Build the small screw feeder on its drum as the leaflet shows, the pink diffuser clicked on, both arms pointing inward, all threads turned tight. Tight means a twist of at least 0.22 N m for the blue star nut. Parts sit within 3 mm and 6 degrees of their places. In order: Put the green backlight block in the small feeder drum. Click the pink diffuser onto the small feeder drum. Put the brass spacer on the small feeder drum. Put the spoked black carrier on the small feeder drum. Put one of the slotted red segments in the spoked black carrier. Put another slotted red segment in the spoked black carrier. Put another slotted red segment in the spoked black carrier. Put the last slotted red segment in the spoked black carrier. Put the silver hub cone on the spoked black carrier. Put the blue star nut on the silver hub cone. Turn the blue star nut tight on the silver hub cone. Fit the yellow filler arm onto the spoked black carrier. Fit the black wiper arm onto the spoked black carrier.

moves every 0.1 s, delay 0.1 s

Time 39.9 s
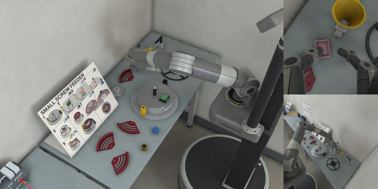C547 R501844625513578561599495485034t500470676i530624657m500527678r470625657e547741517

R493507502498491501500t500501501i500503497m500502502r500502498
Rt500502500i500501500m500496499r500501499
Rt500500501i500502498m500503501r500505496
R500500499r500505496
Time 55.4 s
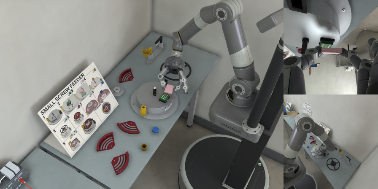C547 R540827560477571433594498465036t500470675i530594676m500529678r470595676e598701561

R489508482490514506500
R494506490494508504500
hold
hold
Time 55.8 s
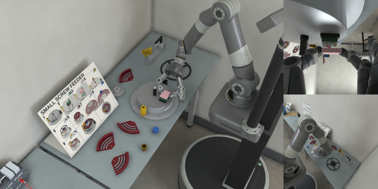C547 R536830553461560430587498450036t500470675i530594676m500529678r470595676e597703564

hold
hold
R498503501501501499500
R496507502
R497508501
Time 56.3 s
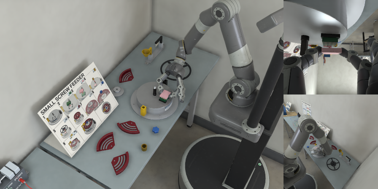C547 R536830553461561431586498450036t500470675i530594676m500529678r470595676e596703564

R499507501
R501505501
R501503501
hold
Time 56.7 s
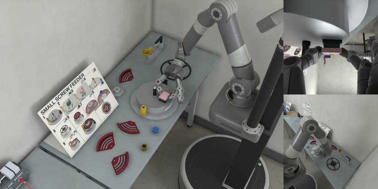C547 R535833554461561431586498449036t500470675i530594676m500529678r470595676e594705566

R499501500
R499501499
R499502498
R500502499
hold
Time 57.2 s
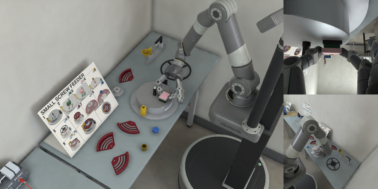C547 R535833554461561431586498449036t500470675i530594676m500529677r470595676e594705566

R501502500
R501503501
hold
R500503500
R500504500
hold
R500504500
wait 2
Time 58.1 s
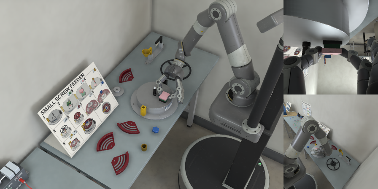C547 R535834554461560431586498449036t500470675i530594676m500530677r470595676e594705566

R500501499
R501499499
hold
R500500500500499500500
hold
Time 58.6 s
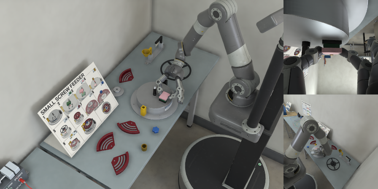C547 R535833554461561431586498449036t500470675i530594676m500529678r470595676e594705566

hold
hold
hold
R500501500
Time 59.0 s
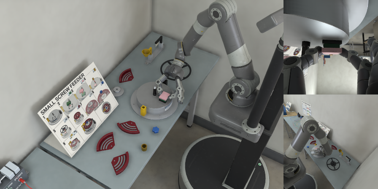C547 R535833554462561431587498450036t500470675i530594676m500529678r470595676e594705566

R500502500
R500502500
R500502500
R500503500
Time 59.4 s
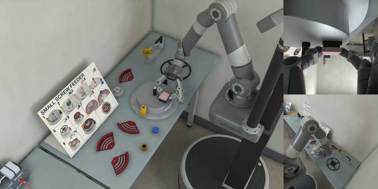C547 R535834554461561430587498450036t500470675i530594676m500529678r470595676e594705567

hold
hold
hold
R500501500
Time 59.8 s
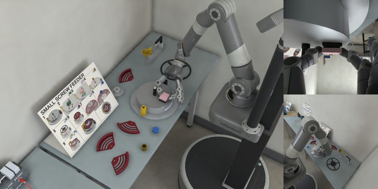C547 R535835554462561431587498450036t500470675i530594676m500530678r470595676e593706567

R500502500
R500503500
hold
hold
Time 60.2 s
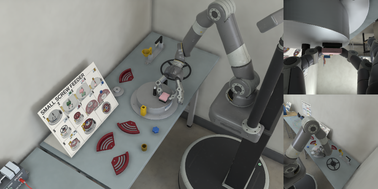C547 R535835554461561430587498450036t500470675i530594676m500530678r470595676e593706567

R500502500
R500500500
hold
R499501500
R500499501
hold
R500501501
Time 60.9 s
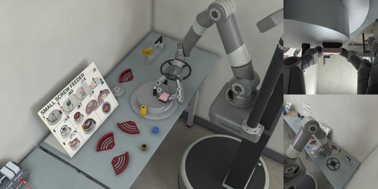C547 R535835554462561430587498450036t500470675i530594676m500530678r470595676e593706567

R500502501
R500503501
hold
R500502501
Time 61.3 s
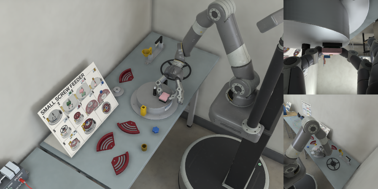C547 R535835554461561430587498450036t500470675i530594676m500530678r470595676e593706567

R501501501
R502500500
R501500500
R500499500
R501499499
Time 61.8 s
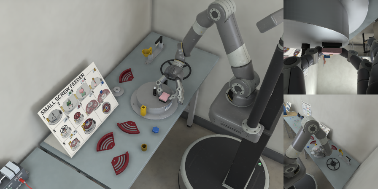C547 R535835554461561431587498450036t500470675i530594676m500529678r470595676e593706567

R501501499
R500502499
R500502500
R500502500
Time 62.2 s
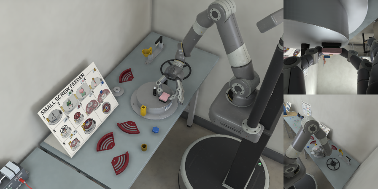C547 R535835553461561431587498450036t500470675i530594676m500530678r470595676e593706567

R499502499
R498501499
R497500499
hold
R499500501
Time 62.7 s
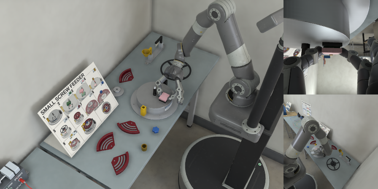C547 R535835553462561431587498450036t500470675i530594676m500530678r470595676e593706567

R499499501
R499500501
R499501501
R499502501
R499503501
